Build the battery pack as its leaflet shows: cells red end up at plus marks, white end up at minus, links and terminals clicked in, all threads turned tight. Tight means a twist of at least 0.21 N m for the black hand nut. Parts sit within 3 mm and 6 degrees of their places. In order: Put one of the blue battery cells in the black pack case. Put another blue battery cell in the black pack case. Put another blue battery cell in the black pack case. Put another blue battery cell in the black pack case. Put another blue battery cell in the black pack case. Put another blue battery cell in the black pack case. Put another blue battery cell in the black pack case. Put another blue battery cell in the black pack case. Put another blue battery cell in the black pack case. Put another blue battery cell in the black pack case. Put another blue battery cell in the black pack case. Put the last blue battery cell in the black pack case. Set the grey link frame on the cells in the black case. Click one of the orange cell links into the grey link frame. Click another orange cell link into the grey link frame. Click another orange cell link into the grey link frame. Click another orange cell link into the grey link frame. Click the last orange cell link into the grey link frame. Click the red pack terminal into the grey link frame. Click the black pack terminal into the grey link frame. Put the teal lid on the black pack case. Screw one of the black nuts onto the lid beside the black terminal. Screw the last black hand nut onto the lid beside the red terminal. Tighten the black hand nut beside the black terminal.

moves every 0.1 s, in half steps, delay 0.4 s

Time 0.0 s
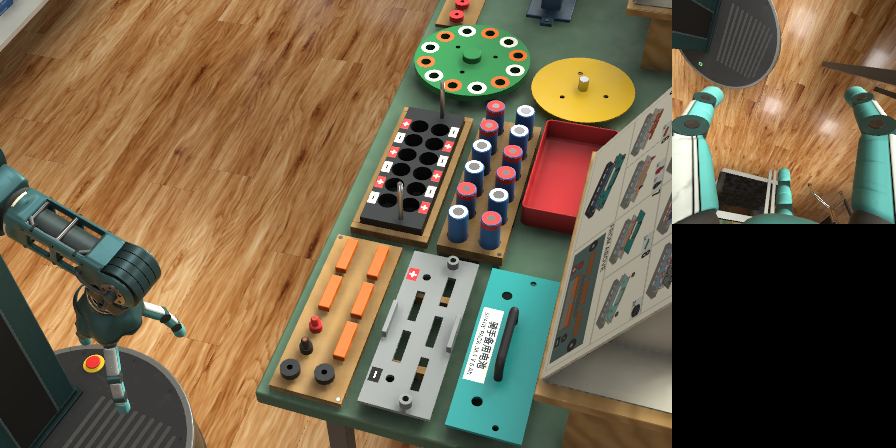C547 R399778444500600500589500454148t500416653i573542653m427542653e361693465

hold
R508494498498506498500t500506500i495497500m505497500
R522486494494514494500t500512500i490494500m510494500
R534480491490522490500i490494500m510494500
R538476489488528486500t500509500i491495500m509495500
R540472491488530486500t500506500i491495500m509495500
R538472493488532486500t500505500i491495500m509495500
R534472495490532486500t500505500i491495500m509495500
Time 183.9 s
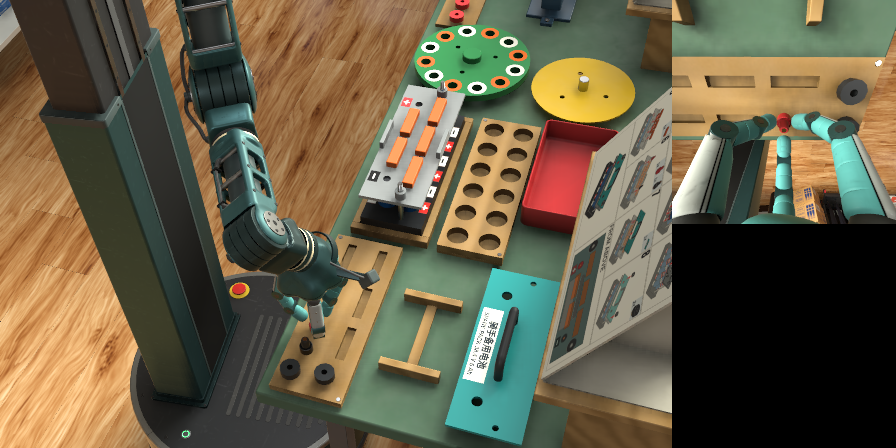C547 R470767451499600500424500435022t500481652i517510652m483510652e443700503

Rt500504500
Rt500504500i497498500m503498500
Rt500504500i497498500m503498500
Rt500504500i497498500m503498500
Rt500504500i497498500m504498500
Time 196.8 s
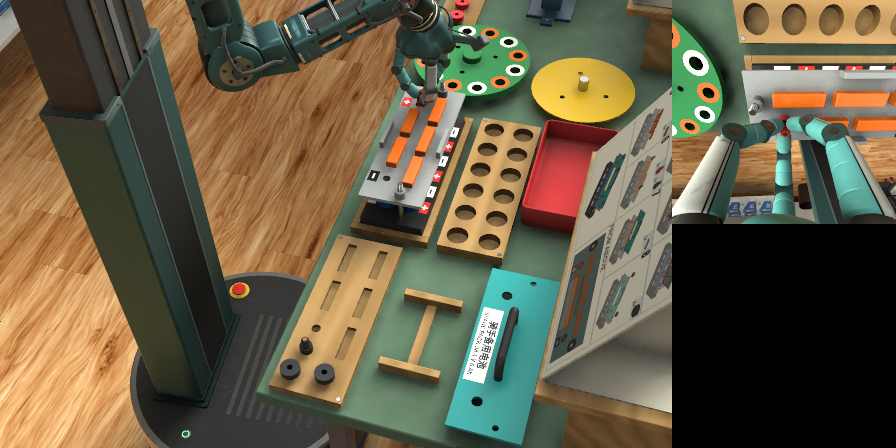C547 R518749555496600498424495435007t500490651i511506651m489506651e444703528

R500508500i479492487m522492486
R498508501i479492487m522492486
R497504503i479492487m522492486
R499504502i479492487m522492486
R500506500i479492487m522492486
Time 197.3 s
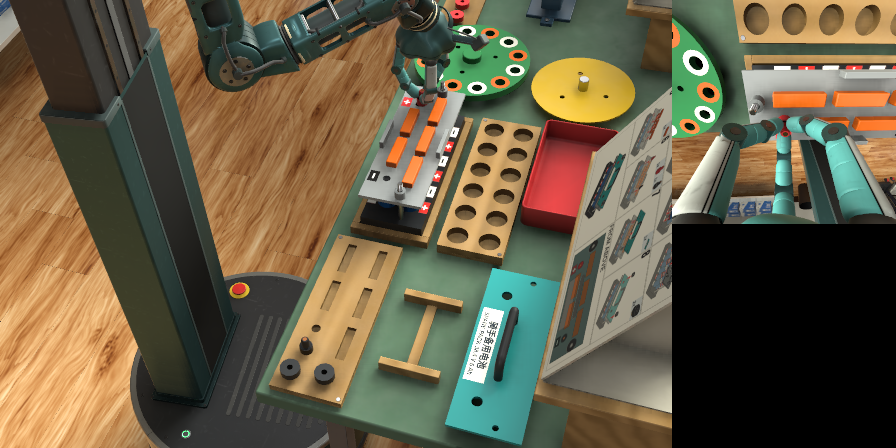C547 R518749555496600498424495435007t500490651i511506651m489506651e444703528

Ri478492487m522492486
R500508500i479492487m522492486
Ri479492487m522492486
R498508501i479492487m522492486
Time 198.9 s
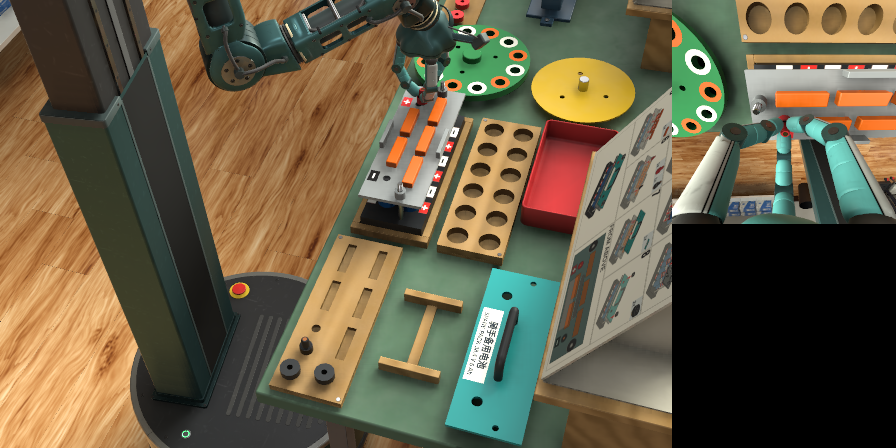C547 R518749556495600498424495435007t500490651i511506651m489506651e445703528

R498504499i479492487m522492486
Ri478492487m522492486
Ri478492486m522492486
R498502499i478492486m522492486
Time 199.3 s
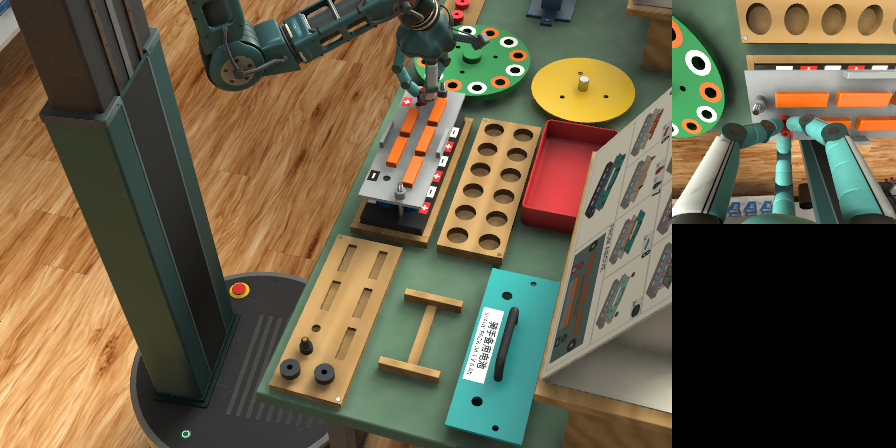C547 R518749556496600498424496435007t500490651i511506651m489506651e445703528

R496500499i478492486m522492486
Rt500510495i478492486m523492486
R500498500i478492486m523492486
R502500501i478492486m523492486
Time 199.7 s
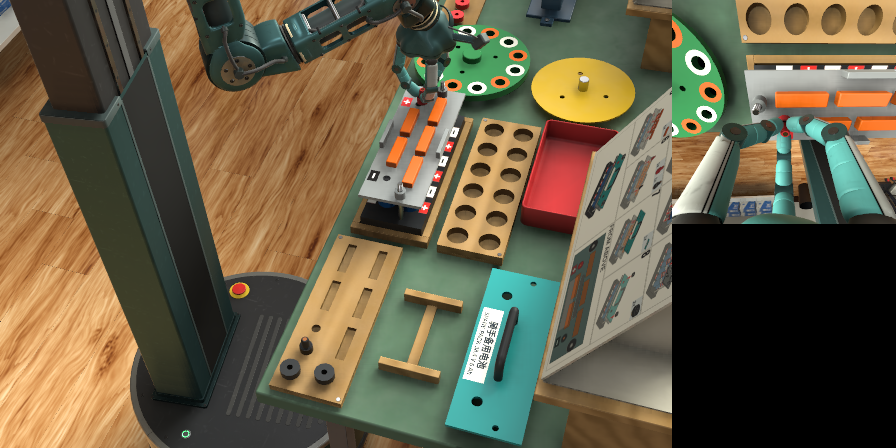C547 R518749555496600498424495435007t500490651i511506651m489506651e444703528

R502504501i478492486m523492486
R500506500i478492486m523492486
R500508500i478492486m523492486
Ri478492486m523492486
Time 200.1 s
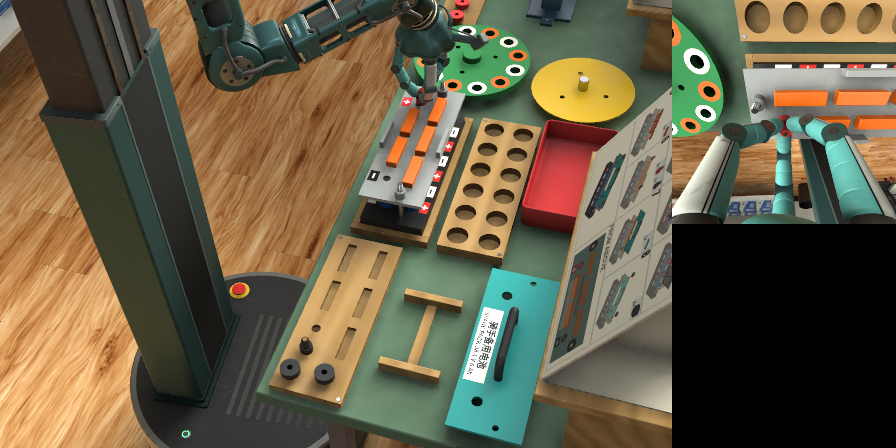C547 R518749555495600498424495435007t500490651i511506651m489506651e444703528

R502506501i478492487m522493486
R500504500i478492487m523493486
R500504500i478492487m523492486
R502502501i478492486m523492486
R500500500i478492486m523492486
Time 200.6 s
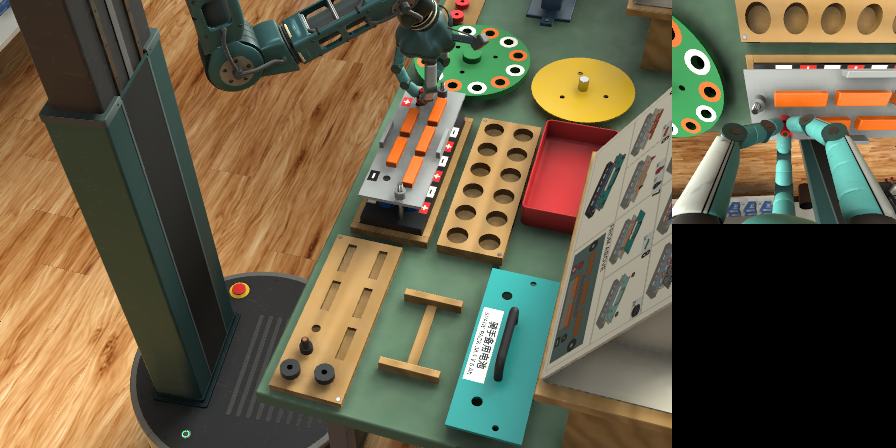C547 R518749555496600498424495435007t500490651i511506651m489506651e444703528

Ri478492486m523493486
R499500502i478492486m523493486
Ri478492486m523493486
R499502502i478492486m523493486
R500504500i478492486m523493486
R500508500i478492486m523493486
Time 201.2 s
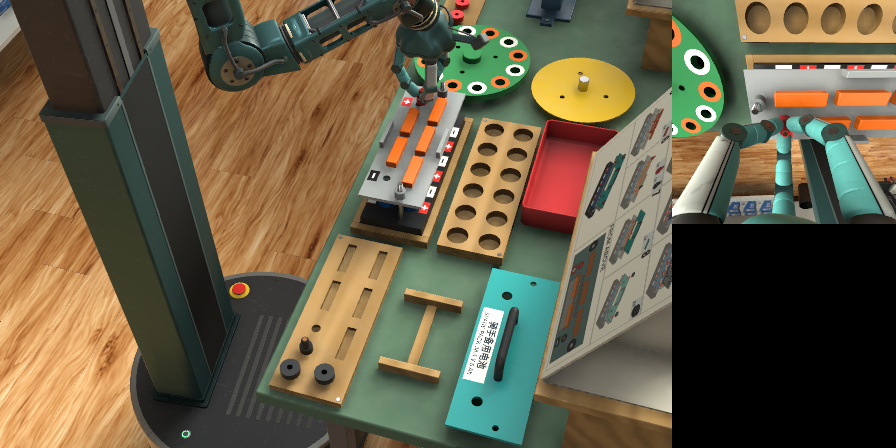C547 R518749555495600498424495435007t500490651i511506651m489506651e444703528

Ri478492486m523493486
R499508498i478492487m523493486
R501506498i478492487m523493486
R502504501i478492487m523493486
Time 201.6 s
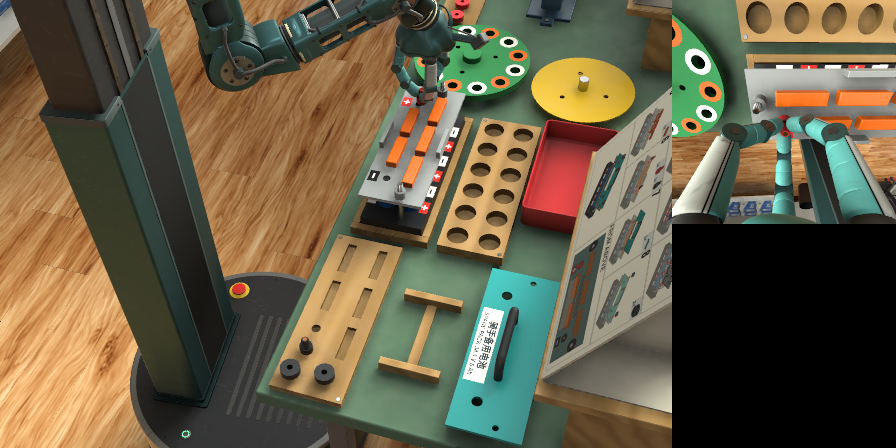C547 R518749556496600498424495435007t500490651i511506651m489506651e444703528

R500504500i478492486m523493486
R501502498i478492486m523493486
R501500498i478492486m523493486
Ri478492486m523493486
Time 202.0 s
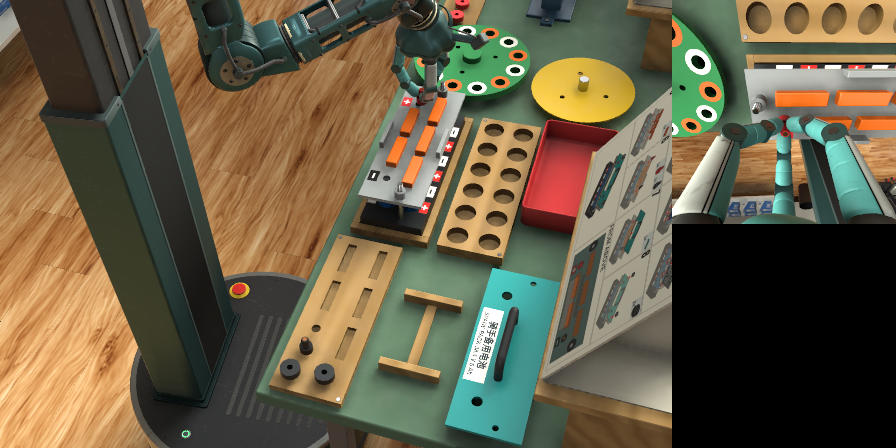C547 R518749556496600498424495435007t500490651i511506651m489506651e444703528

R502500501i478492486m523493486
Ri478492486m523493486
R502502501i478492486m523493486
R502504501i477492486m523493486
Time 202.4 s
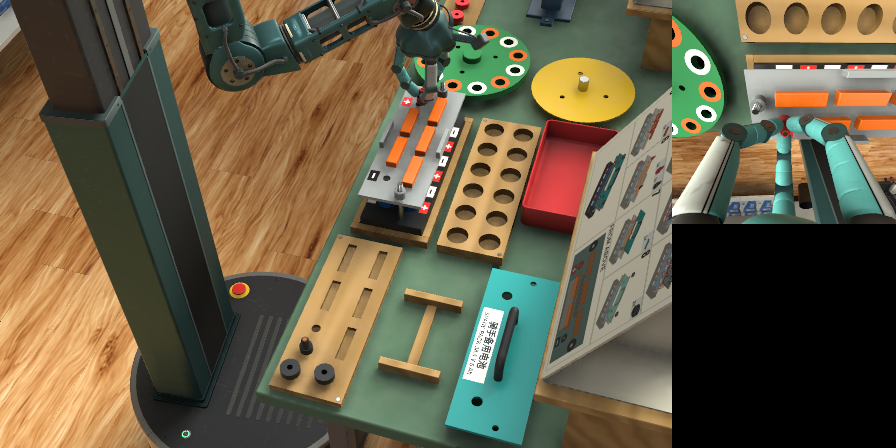C547 R518749555495600498424495435007t500490651i511506651m489506651e445703528

R500508500i477492486m523493485
Ri477492486m523493485
R500506500i478493487m523493486
R500504500i478493487m523493486
R501504498i478492487m523493486
Ri477492486m523493486
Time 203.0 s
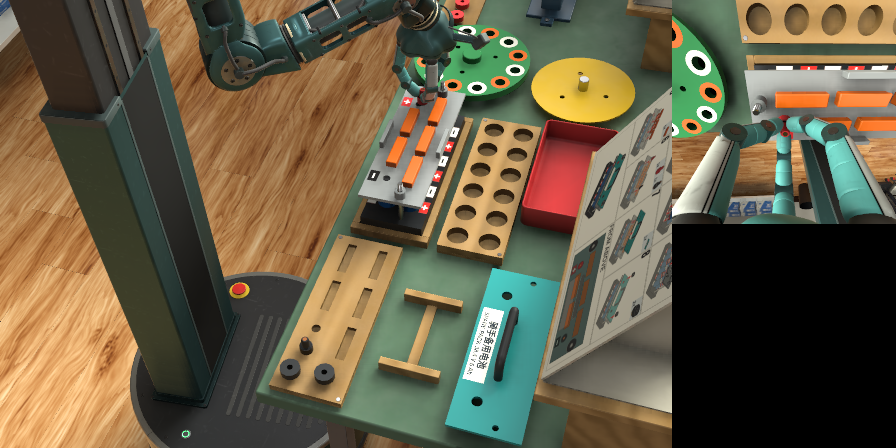C547 R518749556496600498424495435007t500490651i511506651m489506651e445703528

R499500498i477492486m523493486
Ri477492486m523493486
Ri477492486m523493486
R498498499i477492486m523493485
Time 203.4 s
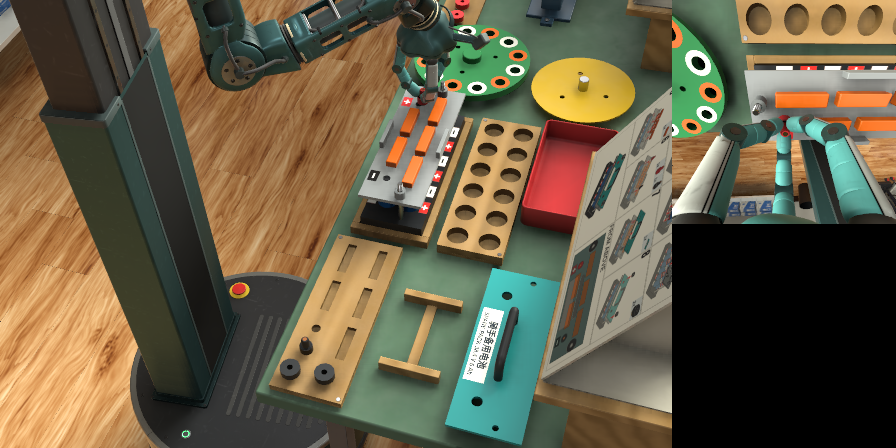C547 R518749555496600498424495435007t500490651i511506651m489506651e445703528

R498500499i477492486m523493485
R498504499i477492486m523493486
R500508500i477492486m523493486
R500508500i478492486m523493485
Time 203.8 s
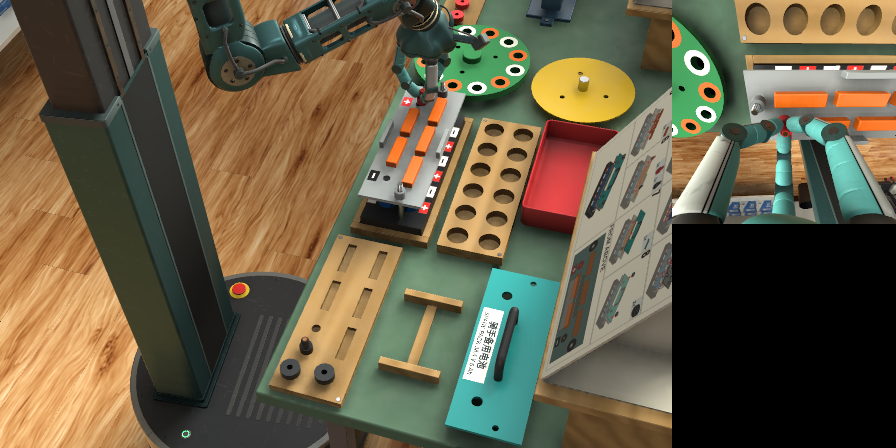C547 R518749555495600498424495435007t500490651i511506651m489506651e445703528

Ri478493487m523493486
Ri478493487m523493486
R499504502i478493487m523493486
Ri478493487m523493486
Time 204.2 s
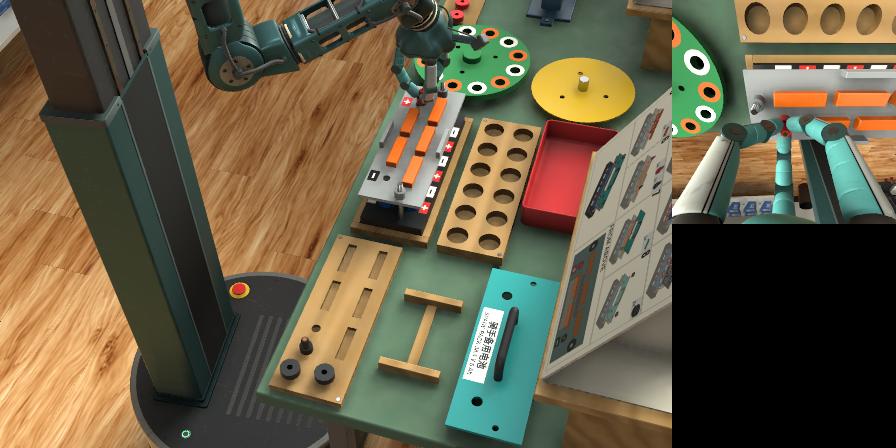C547 R518749555496600498424495435007t500490651i511506651m489506651e444703528

Ri478493486m523493485
R498502501i478493486m523493485
R497502503i478493486m523493485
R499500504i477492486m523493485
Ri478493486m523493485
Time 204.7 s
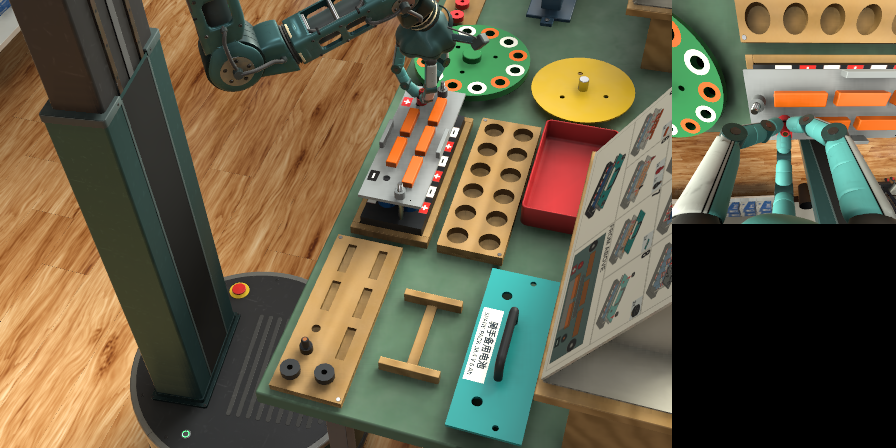C547 R518749555496600498424495435007t500490651i511506651m489506651e444703528

R502502501i477492485m523493485
R500504500i477492486m523493485
R500506500i478492486m523493485
R501506498i478493486m523493485
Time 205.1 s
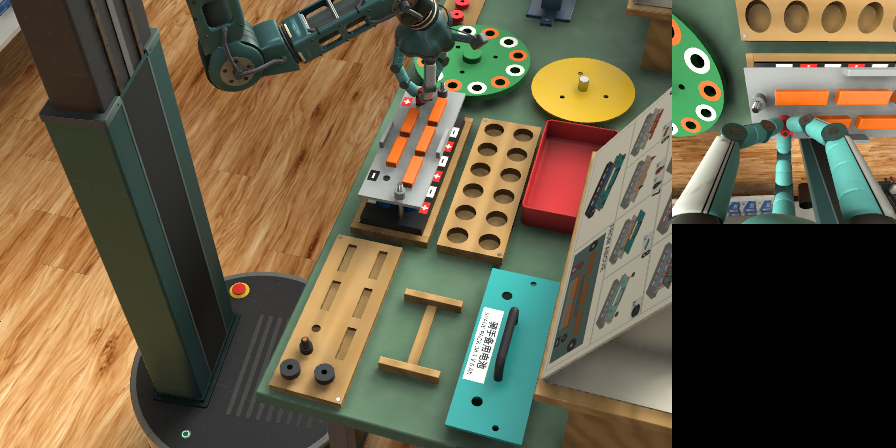C547 R517749556495600498424495435007t500490651i511506651m489506651e444703528

R502506499i478493487m523493486
R502504499i478493486m523493486
R502502499i478493487m523493486
Ri477492486m523493485
R504502501i477492486m523493486
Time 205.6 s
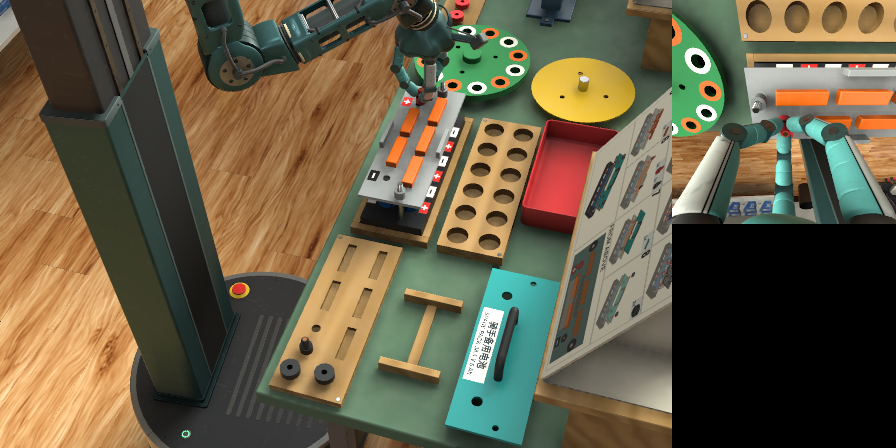C547 R517749556496600498424495435007t500490651i511506651m489506651e444703528

Ri478493486m523493486
Ri478493486m523493485
Ri478492486m523493485
Ri477492486m523493485
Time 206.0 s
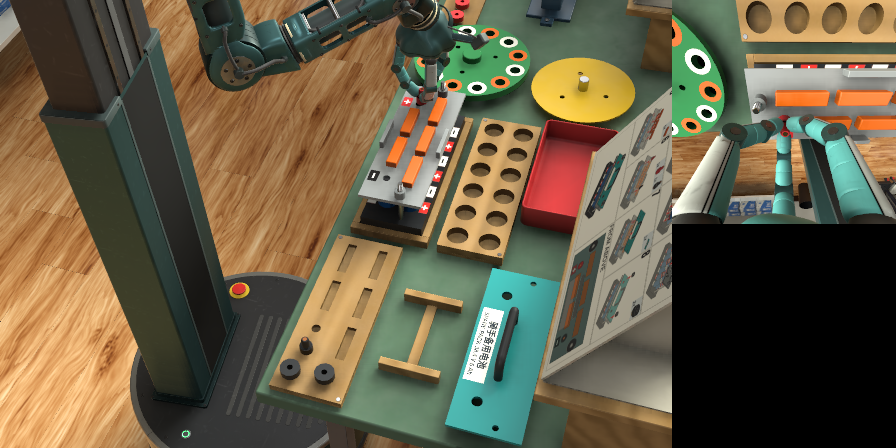C547 R518749556495600498424495435007t500490651i511506651m489506651e444703528

R502500501i478492486m523493485
R502496501i478493486m523493485
R500494500i477492485m523493485
R497492497499500502500i477492485m523493485
R493494496499500504500i477492485m523493485
Ri477492485m524493485
Ri477492485m524493485
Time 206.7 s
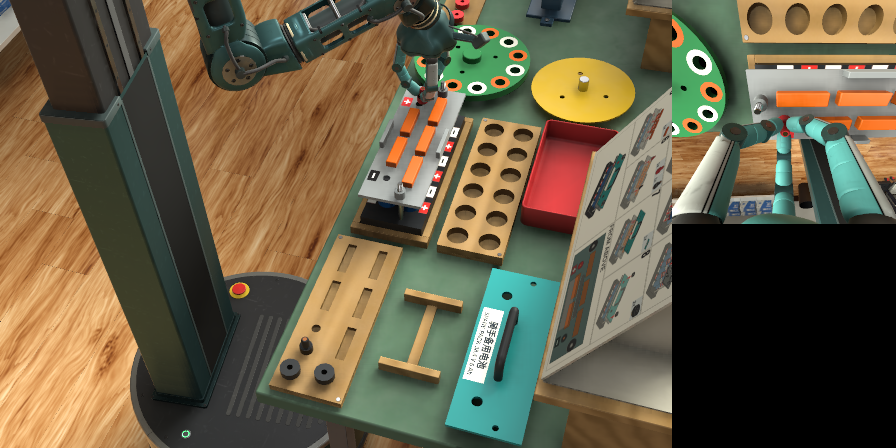C547 R518749556495600498424495435007t500490651i511506651m489506651e445703528

Ri477492485m524493485
Rt500509495i477492486m523493485
R499500502498500501500i477492486m523493485
R498500501i477492485m524493485
R498502501499500504500i477492485m524493485
R498504499i477492485m524493485
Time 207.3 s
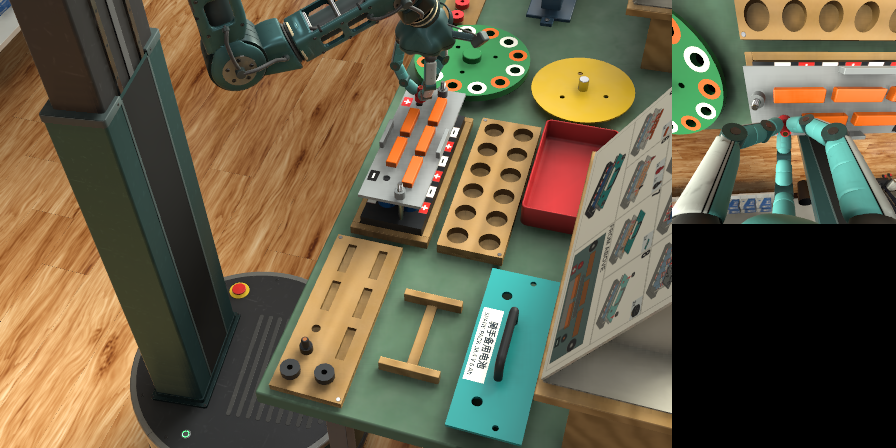C547 R517748555494600497424494435007t500490651i511506651m489506651e445703528

R500504500i477492486m523493486
R500506500i477492486m523493486
R500506500i477492485m524493485
R500506500i477492485m524493485
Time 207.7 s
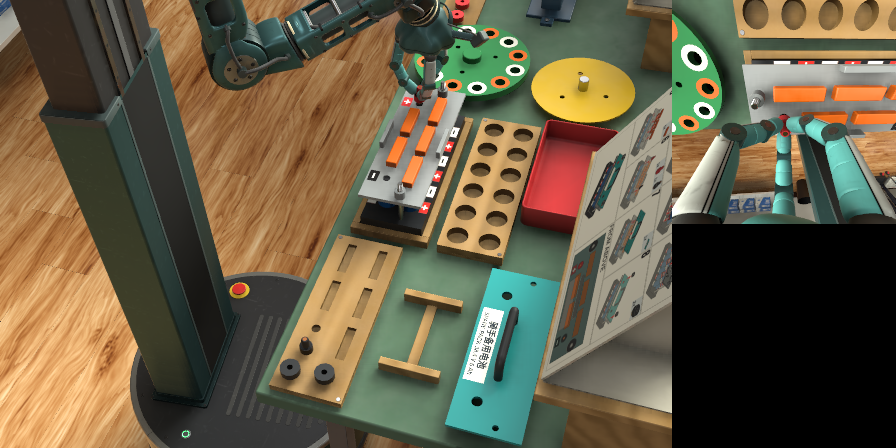C547 R517748556492600496424492435007t500490651i511506651m489506651e446703528

R500506500i477492485m524493485
Ri477492486m524493486
Ri477492486m523493486
Ri477492485m524493485
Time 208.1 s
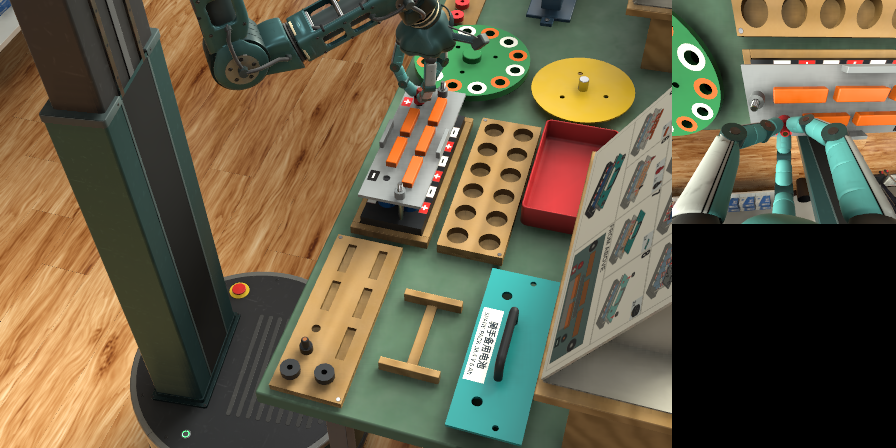C547 R517749556492600496424491436007t500490651i511506651m489506651e446703528

Ri477492485m524493485
Ri477492485m524493485
R501506498i477492485m524493485
R501514498i477492485m524493485
R501518498t500509496i478493487m523494486
R501524498i478493487m523494486
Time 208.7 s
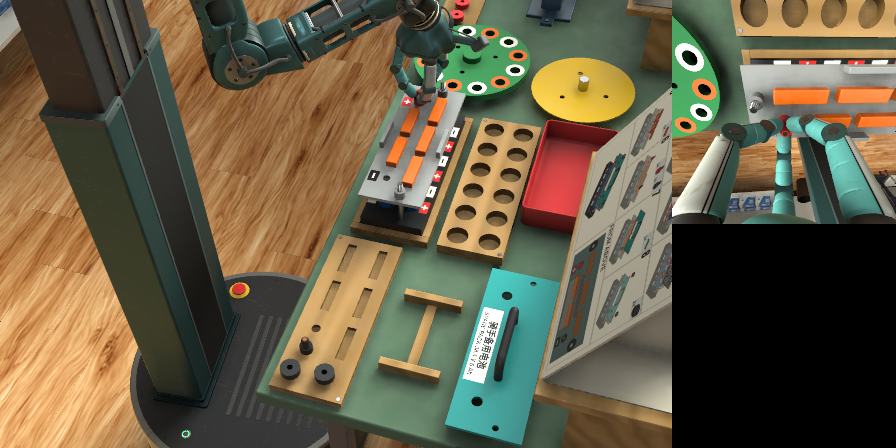C547 R517750556492600496424491436007t500490651i511506651m489506651e446703528

R502524499t500514492i482489488m519489488
R501520498
R501510498
R501500498t500510495i486492492m514492492
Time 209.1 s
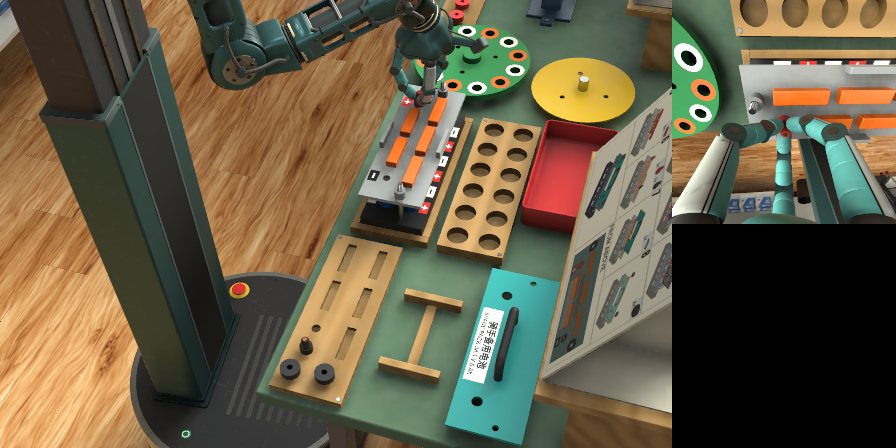C547 R517751556492600497424492435007t500490651i511506651m489506651e446703528

R501498498t500503499i495497498m505497498
Rt500499500i501500500m499500500
Rt500499500i501501500m499501500
R500500500t500498499i502501499m498501499
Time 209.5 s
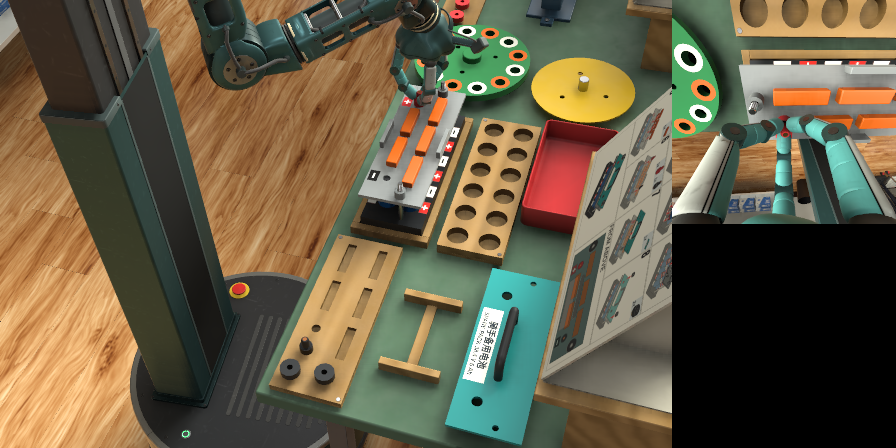C547 R517751556492600496424492436007t500490651i511506651m489506651e446703528

Rt500498499i502501499m498501499
Rt500496500i503502500m497502500
hold
Rt500496501
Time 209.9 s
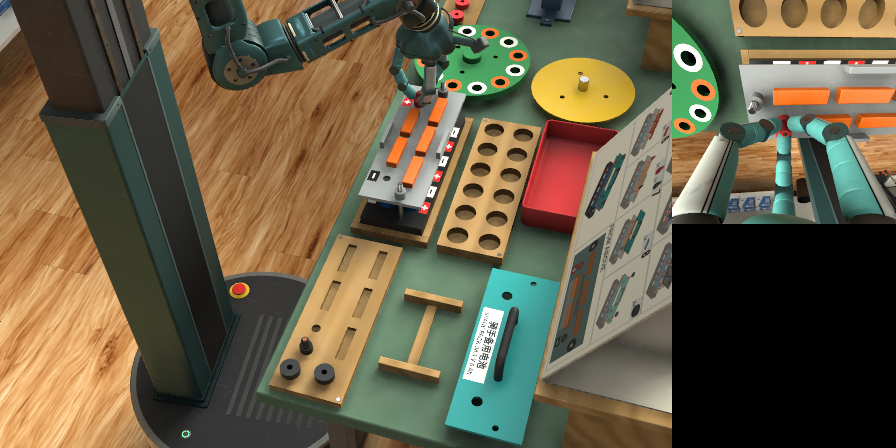C547 R517750555492600496424491436010t500488651i512507652m488507652e446703528

Rt500496501i502501501
R500496500m499501501
R501482498
R499468496500502500500i501501501m499501501
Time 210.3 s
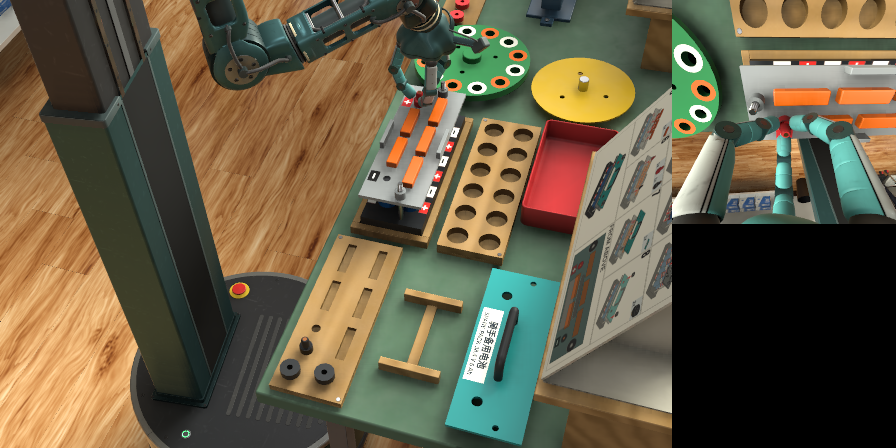C547 R517750556492600496424491436017t500485651i515509651m485509652e446703528

R492466483500512500500t500499500
R484474467500520500500
R474486445501522498500
R467496424501520498500
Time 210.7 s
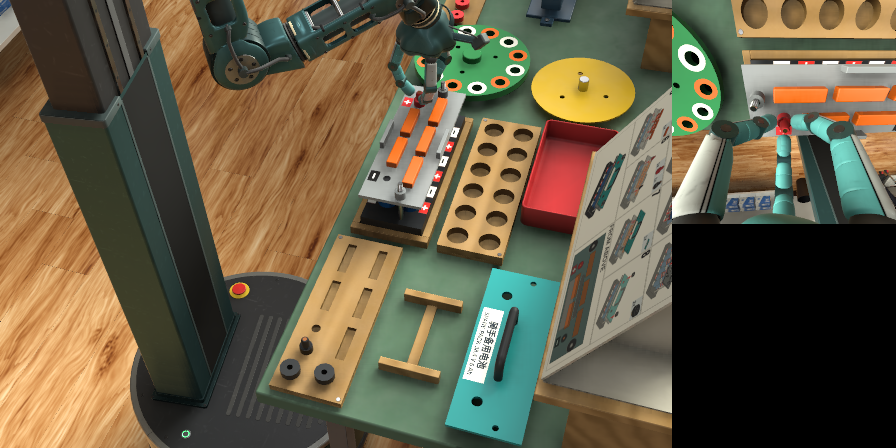C547 R517748555492600496424491436021t500481652i516509652m484509652e446703528

R462502413501512498500
R459506408
R458508405498500499500
R458510405498500499500
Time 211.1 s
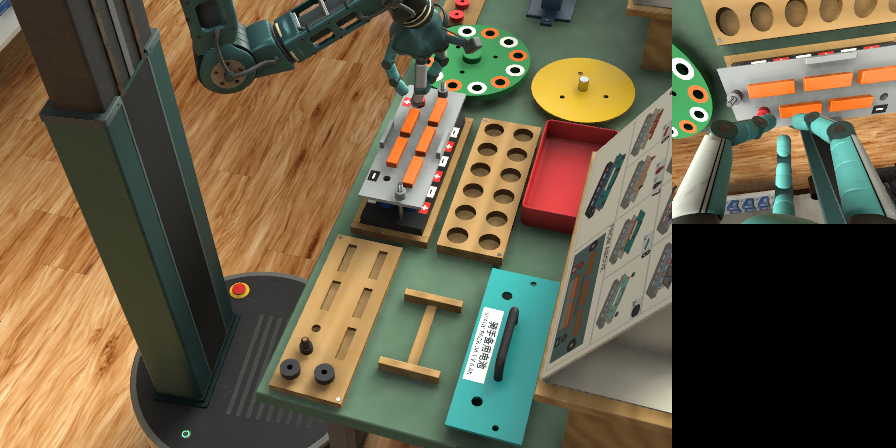C547 R513743546493600498416493447022t500480652i517510653m483510653e442703527

R459510408
R459512408499500498500
R458514405
R458516405
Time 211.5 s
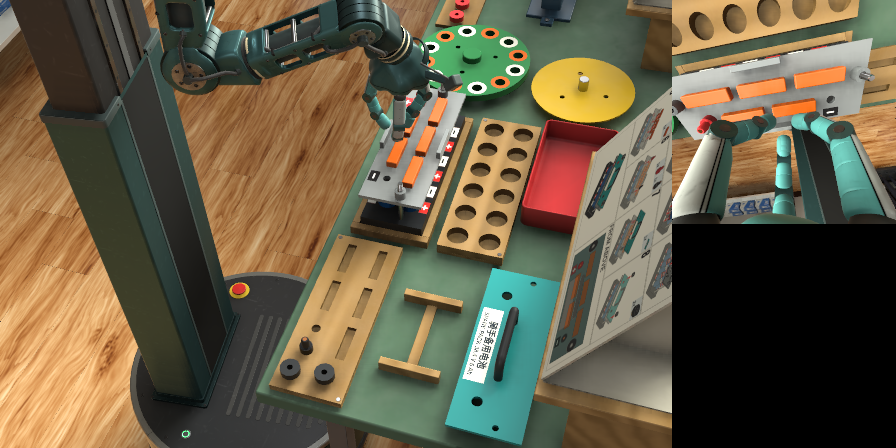C547 R504744526494600499414494450022t500480652i517510653m483510653e430703527

R460516406498498499500
R460518404
R460518404500500500500
R460518406
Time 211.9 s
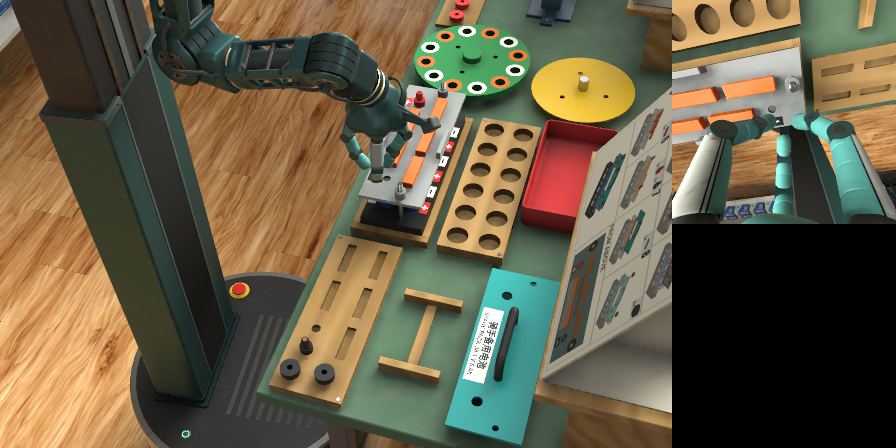C547 R495747506496600499413496450022t500480652i517510653m483510653e428702532

R460516406498500499500
R460516406
R458518403
R458518403500500500500
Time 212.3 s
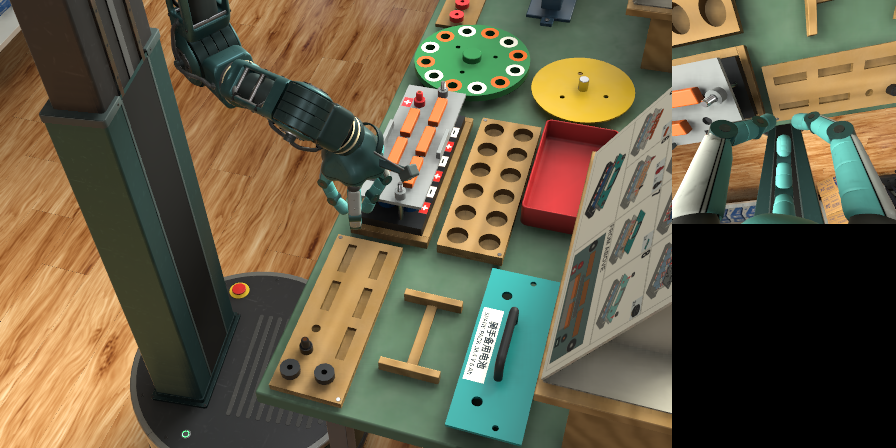C547 R486751485497600500414498450022t500480652i517510653m483510653e434703531

R460516406
R461516408500496500500
R464514419498484499500
R471512434498476499500
